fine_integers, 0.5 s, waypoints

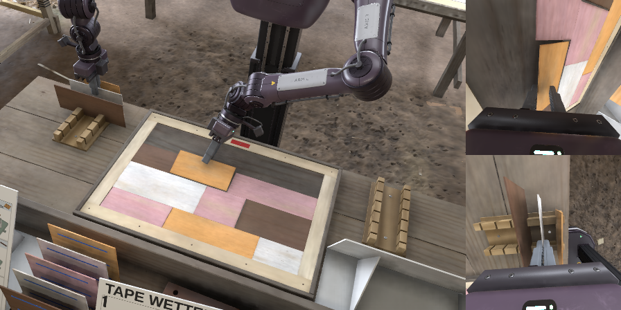R 310 -470 79, 0 0 -100, -100 0 0, 2. L 395 -64 30, 54 -26 -80, 83 -1 56, 24. Base. Camera 1226 204 979, -67 -16 -73, -32 94 9
30978,-47033,7878,-22162,22262,71,184,39508,-6356,2990,18702,17065,3128,2384,0,0,0

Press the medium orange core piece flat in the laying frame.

30965,-47029,7885,-22167,22270,56,8,40693,-6313,2513,18712,17061,3108,2384,24,-17,-1
